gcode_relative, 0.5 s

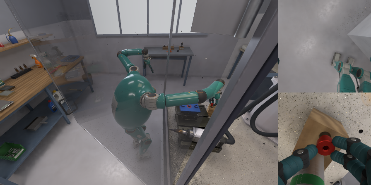R 679 -246 939, 12 -3 -99, 25 97 1, 19, tips 0 -18 145, 12 19 146, -12 16 146. L 273 374 1081, 22 7 -97, 30 -95 0, 126, tips 0 75 145, 12 -74 147, -12 -74 147. Base. Camera -197 -798 1727, 22 76 -62, 95 -31 -4

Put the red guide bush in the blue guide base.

T1 G91 G1 X-71.2 Y-2.6 Z81.6 A0.0 B-0.3 C-3.0 S4.5
T1 M100 (thumb) 0.0 2.6 -1.2
T1 M100 (index) 0.0 -2.8 -1.2
T1 M100 (middle) 0.0 -1.9 -1.0
